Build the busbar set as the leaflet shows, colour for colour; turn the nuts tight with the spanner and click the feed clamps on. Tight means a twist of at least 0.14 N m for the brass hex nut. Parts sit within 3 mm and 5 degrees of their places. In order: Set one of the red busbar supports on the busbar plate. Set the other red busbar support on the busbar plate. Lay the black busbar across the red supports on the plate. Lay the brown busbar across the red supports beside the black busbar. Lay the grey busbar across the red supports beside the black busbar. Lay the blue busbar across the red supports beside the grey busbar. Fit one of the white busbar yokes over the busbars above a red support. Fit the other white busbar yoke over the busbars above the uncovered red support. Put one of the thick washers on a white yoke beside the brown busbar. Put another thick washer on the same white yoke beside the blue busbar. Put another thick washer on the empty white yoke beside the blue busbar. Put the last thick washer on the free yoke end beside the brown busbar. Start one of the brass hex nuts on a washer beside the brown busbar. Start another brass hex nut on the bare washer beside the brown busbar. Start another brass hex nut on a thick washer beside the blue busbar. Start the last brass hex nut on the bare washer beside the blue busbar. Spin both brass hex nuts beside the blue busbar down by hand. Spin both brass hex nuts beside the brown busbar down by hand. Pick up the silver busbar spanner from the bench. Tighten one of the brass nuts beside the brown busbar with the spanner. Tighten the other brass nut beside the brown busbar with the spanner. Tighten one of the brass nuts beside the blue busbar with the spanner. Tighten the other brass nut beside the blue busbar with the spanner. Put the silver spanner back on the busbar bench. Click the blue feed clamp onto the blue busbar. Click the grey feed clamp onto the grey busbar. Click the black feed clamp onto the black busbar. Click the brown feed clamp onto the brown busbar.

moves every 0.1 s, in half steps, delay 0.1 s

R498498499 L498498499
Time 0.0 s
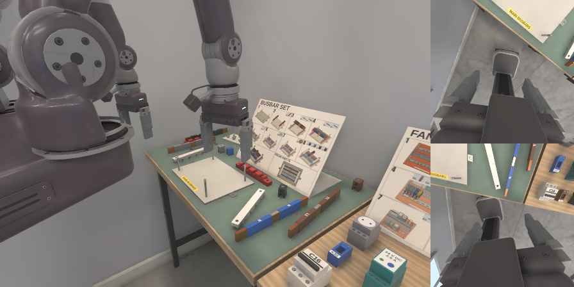C522 R502556377500600500581500441094e483434360 L433559428499600500581500441094e411437412

R498502499 L498502499
R498514499e500516500 L498514499e500516500
R498528499e498530499 L498528499e498530499
R498538499e500540500 L498540499e500540500
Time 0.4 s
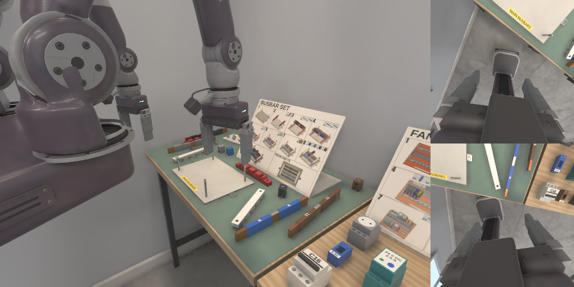C522 R502561377499600499581500441094e483438360 L434564428499600499581500441094e411441412

R498548499e504546505 L498548499e505546504
R497552498e505550506 L497550498e505548504
R497544498e502544501 L498544499e502544501
R498536499e498538499 L498538499e498540499
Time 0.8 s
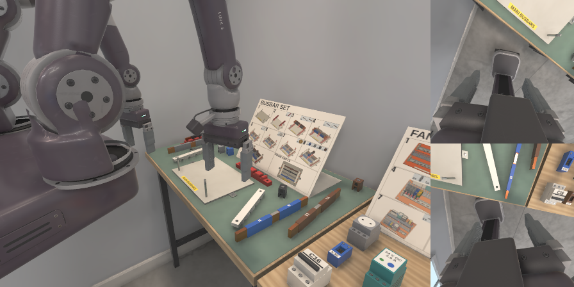C522 R502571377499600499581500441094e484448361 L434574428499600499581500441094e412451413

R498538499e500540500 L496540499e500542500
R496538499e498540499 L496538499e500540500
R497538500e498540499 L498538499e500540500
R500538500e500540500 L498538499e500540500
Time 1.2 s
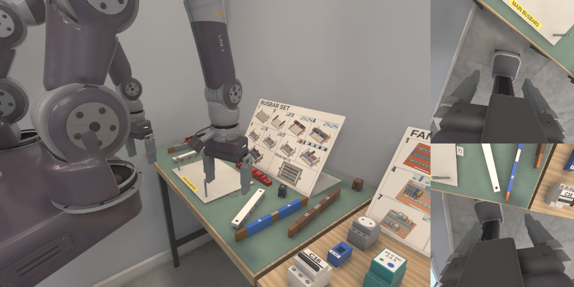C522 R502581377500600500581500441094e484457361 L433584428499600499581500441094e412460413

R498540499e500540500 L498540499e500542500
R497534498e497538498 L498536499e497538498
R497524498e491530491 L498524499e492530494
R498510499 L498510499e494516495
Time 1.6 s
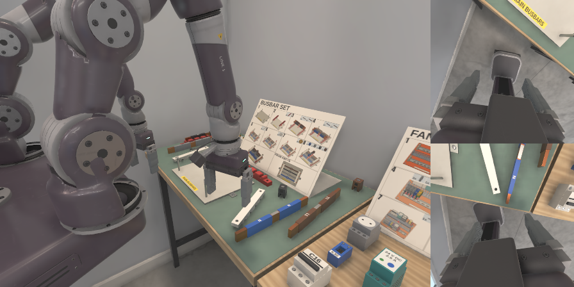C522 R502588377499600500581500441094e483465360 L434590428499600499581500441094e411468412

hold
hold
hold
hold
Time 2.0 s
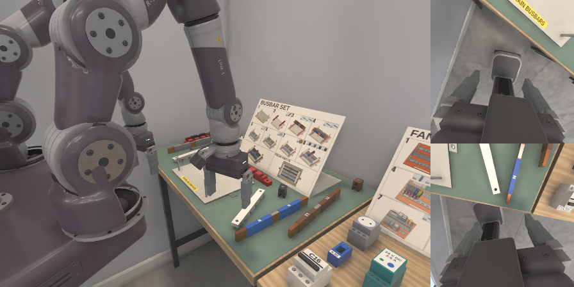C522 R502588377499600499581500441094e483466360 L434591428499600499581500441094e411469412

hold
B502503497
B507509491
B514517483
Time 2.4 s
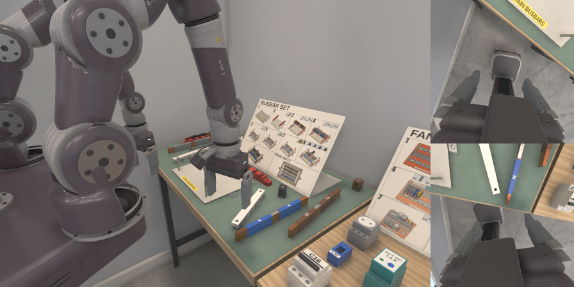C522 R502588377499600500580500440094e482466361 L434590428499600500580501440094e411469414

B521524475
B526530468
B531536462
B535541456
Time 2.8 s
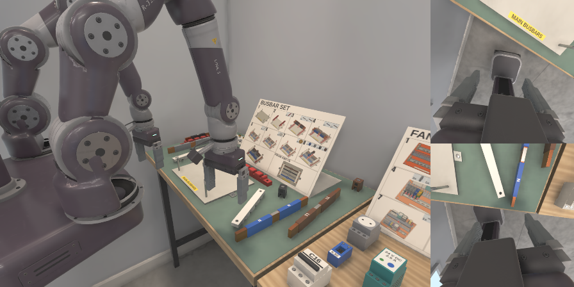C522 R500588385499600500574500433094e480466370 L438591443499600500574500432094e414469430

B539544452
B542547449
L499500502 B544549446
B544550446
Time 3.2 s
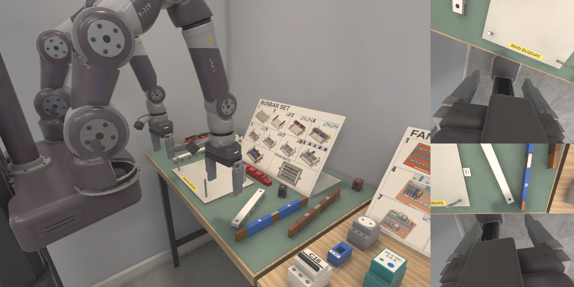C522 R500588398499600500561500421094e477466385 L449591466499600500561500420094e422469454

B544550446
B544549447
B541546450
B537542454
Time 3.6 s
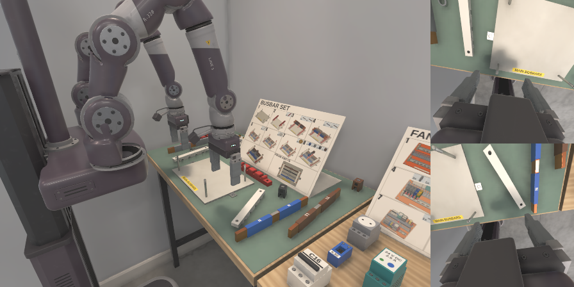C522 R502588409499600500549500413094e477466401 L461591484499600500549500413094e434469478

B533538459
B529534464
B524528471
B518522477
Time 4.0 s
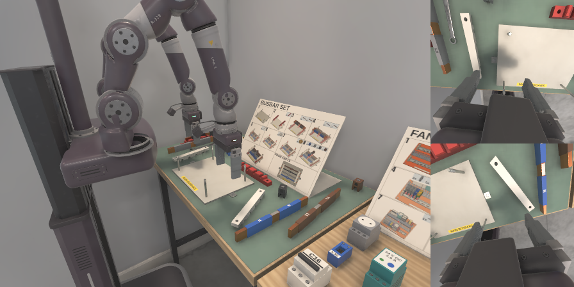C522 R505588418499600500538500408094e479466412 L473591497499600500538500407094e445469494

B512514485
B506507493
hold
hold
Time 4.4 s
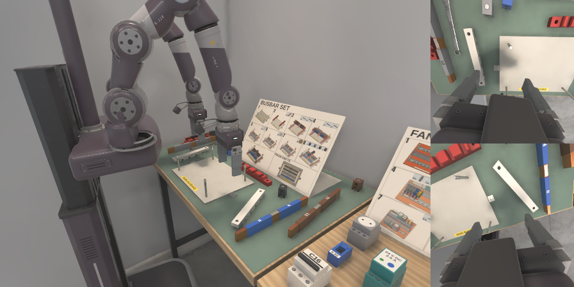C522 R505588419499600500536500407094e479466414 L475591499499600500536500407094e447469497

hold
hold
hold
hold
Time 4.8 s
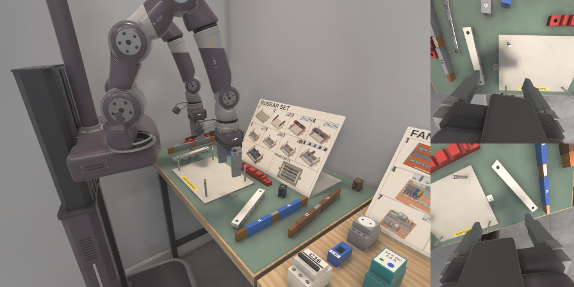C522 R505588419499600500536500407094e480466414 L475591498499600500536500407094e448469497

hold
hold
R514504518500476500460 L489504529500498500460
R531510539500448500460 L482510563500496500460
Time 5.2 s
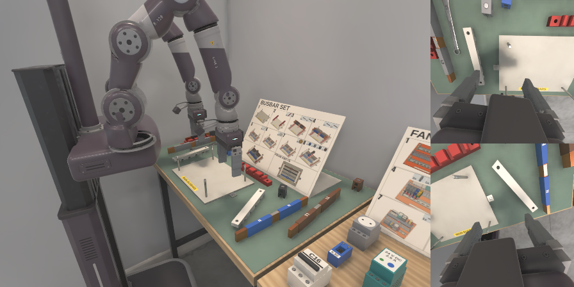C522 R507588420499600500543500410076e481467416 L474591501499600500536500407091e448469499

R544516559500428500466 L478516592500494500460
R554518569501414498500 L472518611501492498474
R556520573501406498500 L467520617503492500500
R556518570501406498500 L466518616502492501500
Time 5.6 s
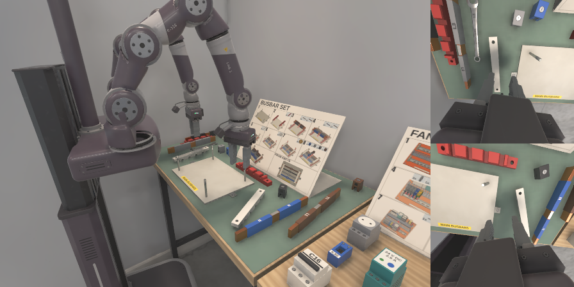C522 R518593434499600500588501453042e488474424 L469595523500600499541499409034e447472514

R557518568501406498500 L467518617503492500500
R557520571501404498500 L467518617503490500500
R554524569501408498500 L468518613503492500500
R552528562501416498500 L469520604504494501500
